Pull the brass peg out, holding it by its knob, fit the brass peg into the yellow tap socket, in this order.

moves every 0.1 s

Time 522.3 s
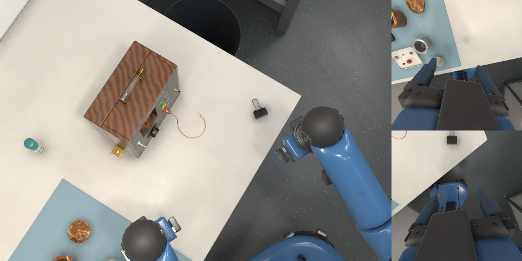C579 R557791299500600500584500554094e602756237 L478791249500600500584500554094e513756181

R500500500500500500496
R493501502502499502500 L500500501500498500500
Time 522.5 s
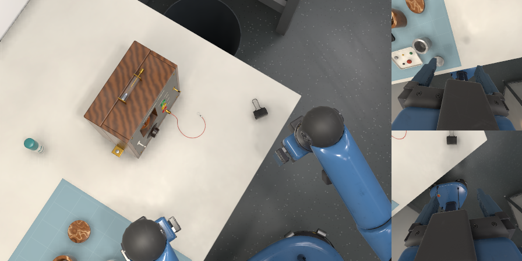C579 R557791299499600500584500554094e602756237 L477791249500600500584500554094e513756181

R482502505505497505489 L499501502500496500500
R472504507507495508500 L498502503500494500500
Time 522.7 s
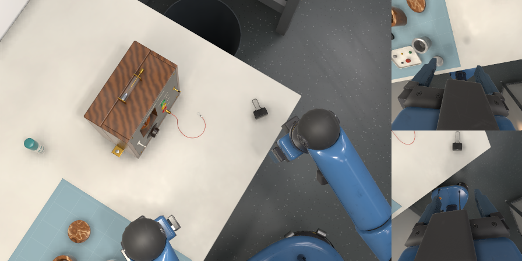C579 R552792300495600505583502556083e602756237 L477791249500600500582500557094e513756182

R464507509509493510494 L497503504500492500500
R460510510511492511500 L497504504500491500500
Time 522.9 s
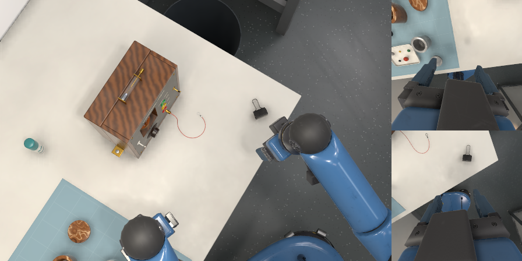C579 R543794302487598512579504561077e601756237 L477792250500600500578500563094e512756182

R459511510512492512493 L497504504500491500500
R459512510512493512500 L498504504500490500500
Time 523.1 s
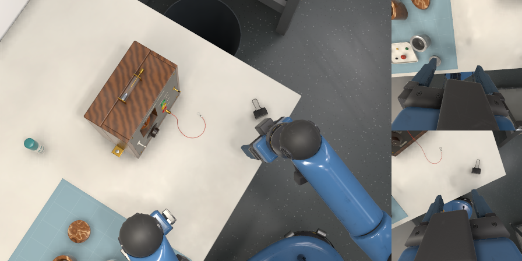C579 R534796305477595519575504566070e601756236 L476793251500600500573500568094e512756183

R459512510512493512493 L498504504500490500500
R460512511511492512500 L498505503500491500500
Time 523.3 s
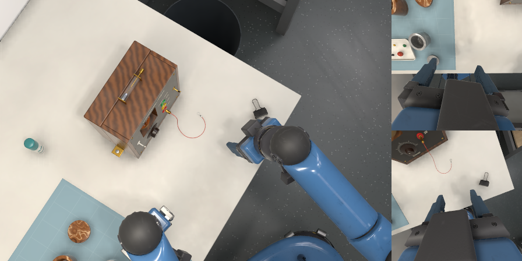C579 R525799307468591526571505571063e600756235 L475794252500600500568500574094e512755184

R460512511511492512494 L497505503500491500500
R460512511512492512500 L497505504500491500500
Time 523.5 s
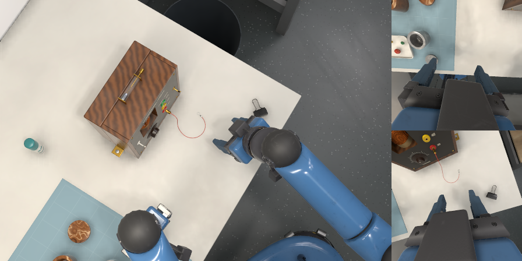C579 R516802310459586531566505575057e599756236 L475795253500600500562500578094e511755184

R460512511512492512493 L498505504500491500500
R461512512512492512500 L498504504501491500500
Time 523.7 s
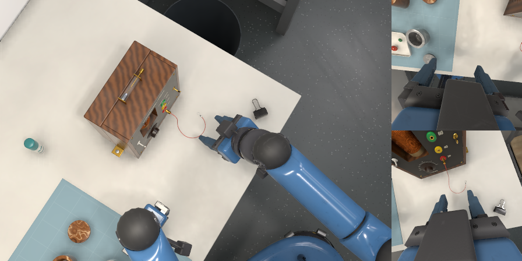C579 R507805312449579535561503579050e597756237 L474796254500600500557500582094e511755185

R461512514512492513497 L498504504501490500500
R468509513510493511500 L498504502500491500500
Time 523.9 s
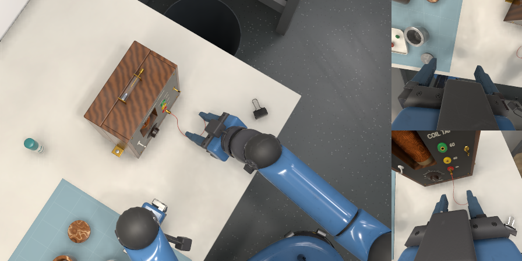C579 R499808315440570539556502583047e594755239 L474797255500600500550500587094e511755185

R476506511508495508500 L499503502500494500500
R486504507505497505500 L499502501500497500500
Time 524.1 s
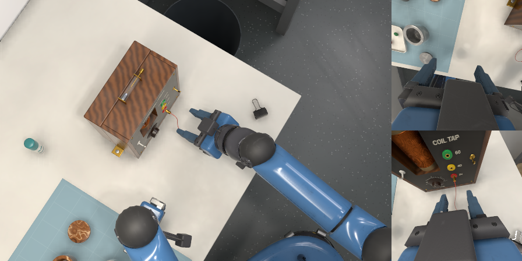C579 R494809318436565540553500585047e591753242 L474798255500600500547500588094e510755186

R495501503
hold
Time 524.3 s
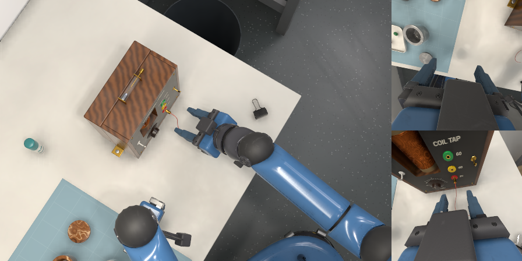C579 R494809318435564540552500585047e590753242 L473798255500600500546500589094e510755186

hold
R499500500500500500489
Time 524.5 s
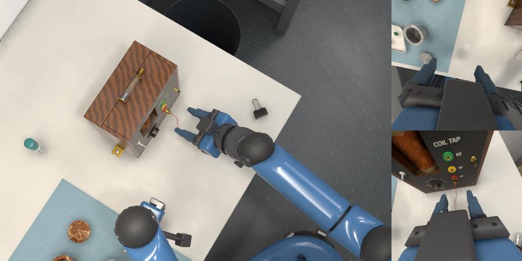C579 R494809318435564540552500585047e590753242 L473798255500600500546500589094e510755186

R492504505500501500500
R484507510500501500477
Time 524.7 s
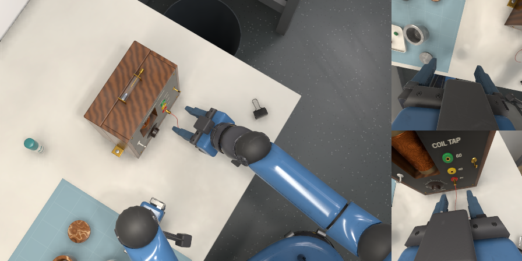C579 R491810319435564541553500585045e589752244 L474798255500600500546500589094e510755186

R482506510
R485504509500501500481
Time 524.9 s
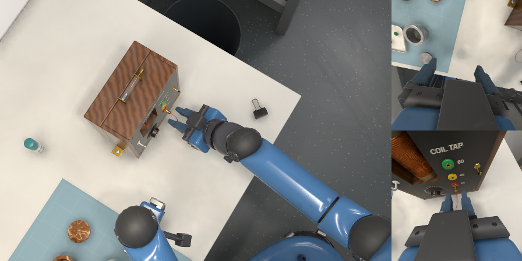C579 R487812322435564541553500585019e584750247 L473798255500600500546500589094e510755186

R491502506
R495500503500500500500
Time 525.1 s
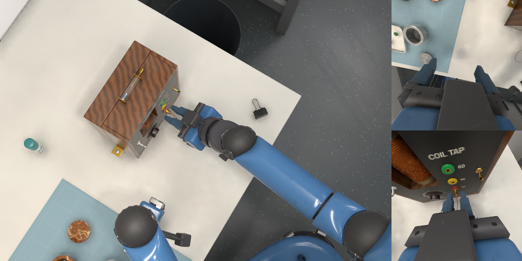C579 R486812323436564541554500584019e581748249 L473798255500600500547500589094e510755186

R498499501
hold
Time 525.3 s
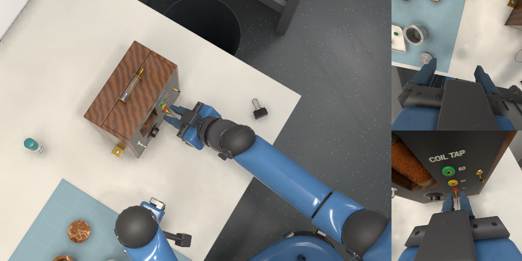C579 R485812323435564541554500584019e581748250 L473798255500600500547500589094e510755186

hold
R500500500500500500481
hold
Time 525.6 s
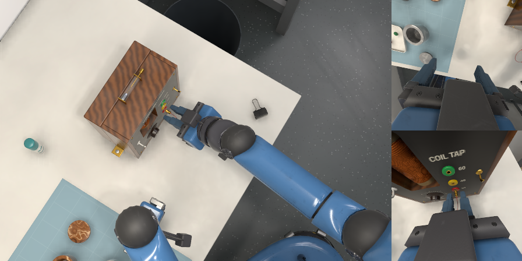C579 R485812323435564541554500584019e581748250 L473798255500600500547500589094e510755186

hold
hold
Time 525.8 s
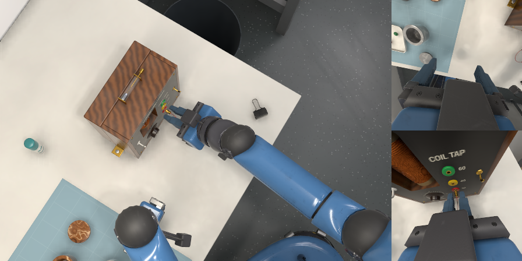C579 R485812323435564541554500584008e581748250 L473798255500600500547500589094e510755186

hold
hold
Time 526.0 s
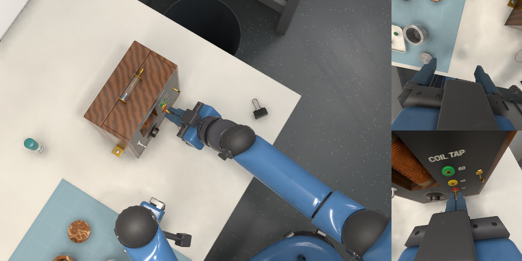C579 R485812323435564541554500584005e581748250 L473798255500600500547500589094e510755186

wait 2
R502500499
R503501498
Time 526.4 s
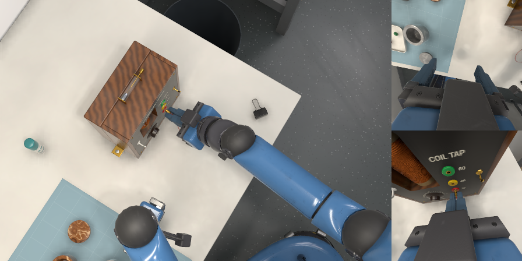C579 R485812323435564541554500584005e581748250 L473798255500600500546500589094e510755186

R504501497
R505502497
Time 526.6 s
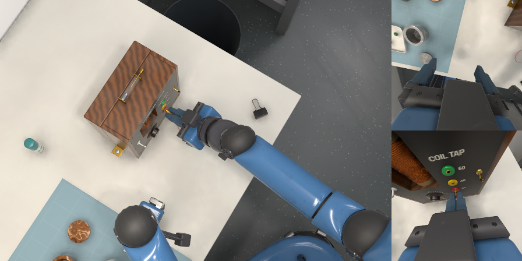C579 R485812323435564541554500584005e581748250 L473798255500600500546500589094e510755186

R506502496
R507501495
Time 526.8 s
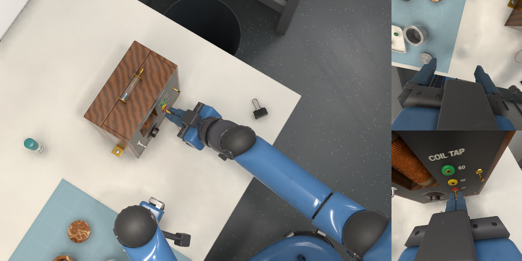C579 R485812323435563542554500584005e581748249 L473798255500600500546500589094e510755186

hold
R506500496
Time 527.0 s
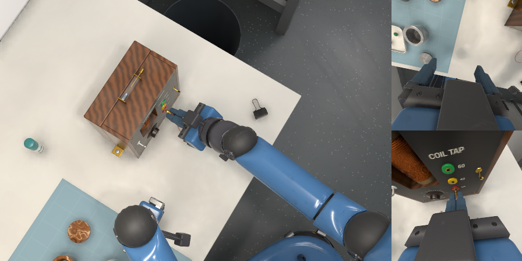C579 R486812323435564542554500584005e582749249 L473798255500600500546500589094e510755186

R506500496
hold
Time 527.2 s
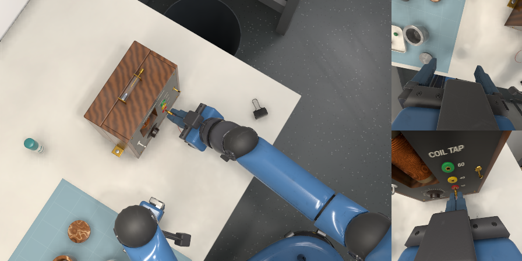C579 R487812322435564541554500584005e583749248 L473798255500600500547500589094e510755186

hold
hold
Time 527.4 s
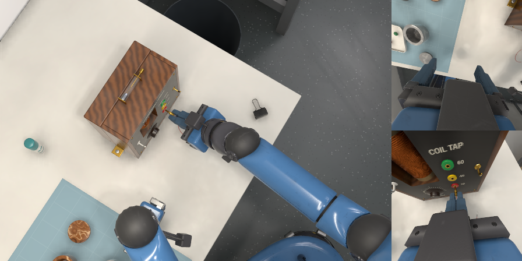C579 R488812322435564541554500584006e583749248 L474798255500600500547500589094e510755186

hold
R502500499
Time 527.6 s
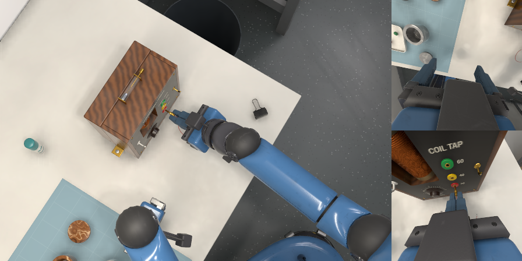C579 R488812322435564541554500584006e583749248 L474798255500600500547500589094e510755186

R505499497
R508499495
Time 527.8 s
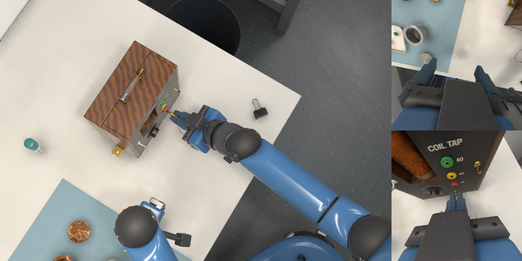C579 R489812321435564541554500584006e584750247 L473798255500600500547500589094e510755186

R509498494
R508494495
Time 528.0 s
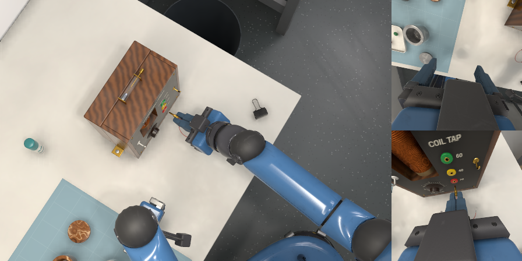C579 R491812320435564541554500584006e586751245 L473798255500600500547500589094e510755186

R505489497
R501485499
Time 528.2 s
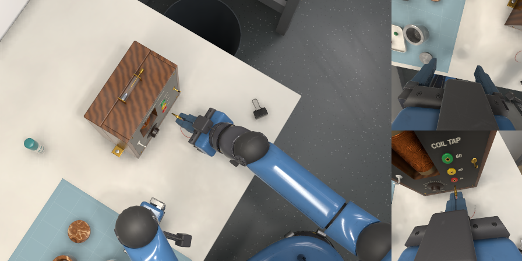C579 R492810319435564541554500584006e588752244 L474798255500600500547500589094e510755186

R497481502
R495486502
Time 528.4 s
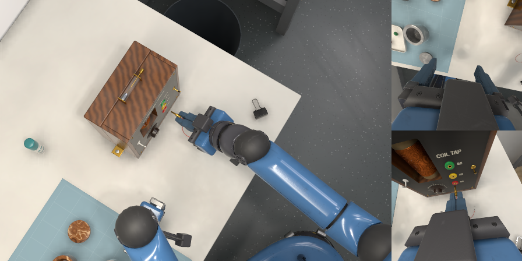C579 R491805319435564541554500584006e589752244 L473798255500600500547500589094e510755186

R495493502
hold
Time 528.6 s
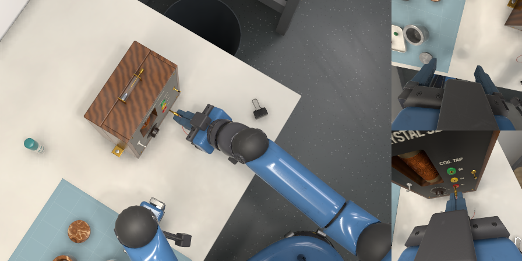C579 R490804320435564541554500584006e588752244 L473798255500600500546500589094e510755186

hold
hold
hold
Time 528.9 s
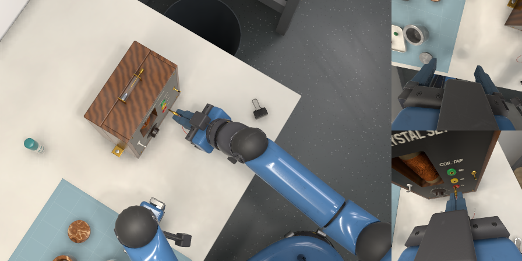C579 R490804320435564541554500584006e588752244 L473798255500600500547500589094e510755186

R498499501
R496499503
